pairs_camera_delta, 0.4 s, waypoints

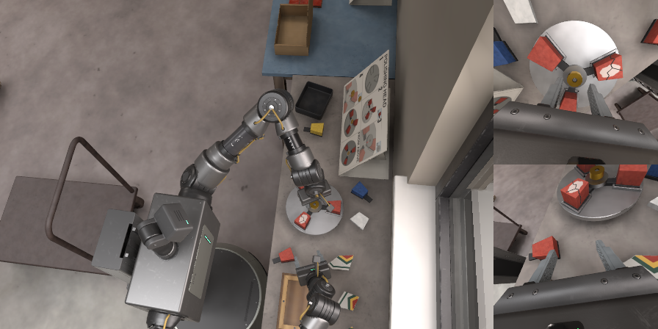R 222 337 1740, -9 -40 91, 96 -27 -3, 74. L 249 137 1767, 13 40 91, -93 37 -3, 48. Camera 1799, -13 -40 -91

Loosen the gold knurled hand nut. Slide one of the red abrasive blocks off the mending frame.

R: position x=-58 y=+16 z=-2 rotation rx=-6.2 ry=+0.3 rz=-2.6 | L: position x=+0 y=+0 z=+0 rotation rx=+5.1 ry=+15.7 rz=+35.6
